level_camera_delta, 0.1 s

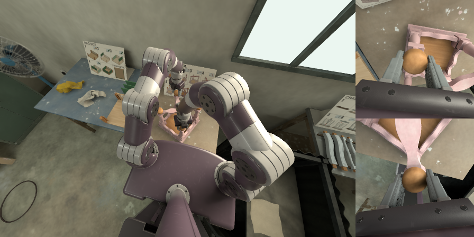R 28 684 289, 0 100 0, 98 0 19, 44. L -6 684 556, 0 100 0, 77 0 -63, 43. Base. Camera 1685, 0 89 45, 100 0 0

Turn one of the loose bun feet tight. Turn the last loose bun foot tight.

R500501500500555500490 L501501500500555500490 B500500500
